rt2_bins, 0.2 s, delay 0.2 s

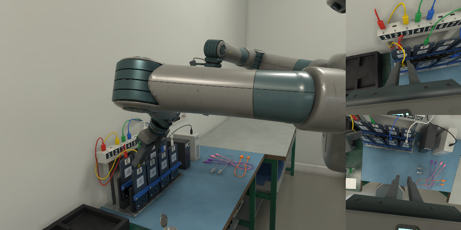R 554 -163 347, 14 0 -99, 0 -100 0, 27. L 733 105 196, 58 -3 -82, -5 -100 0, 23. Base. Camera 158 819 566, 49 -85 -21, -87 -49 -5

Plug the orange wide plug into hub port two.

0 128 128 128 128 128 128 201 124 128 134 128 128 128 209 128 128 128
